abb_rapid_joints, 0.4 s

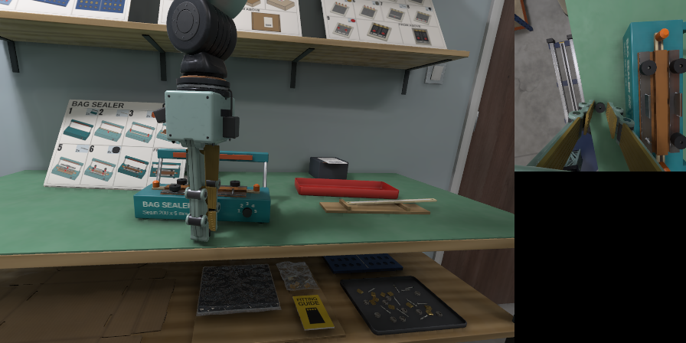R joints 32 34 120 0 26 -14, 577 -340 29, 0 0 -100, -32 -95 0, 33. Torso joints 25. Base. Camera 540 101 237, -14 -96 -23, -99 13 4
MoveAbsJ [32.0,33.5,120.4,0.5,25.8,-13.9], vmax, fine, tool0;
g_MoveTo 32.7;
Set_torso [25.2];
Set_base [0.0,0.0,0.0];

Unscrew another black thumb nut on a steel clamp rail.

MoveAbsJ [32.0,31.9,120.0,0.4,27.9,-9.4], vmax, fine, tool0;
Set_base [-0.2,0.0,0.0];
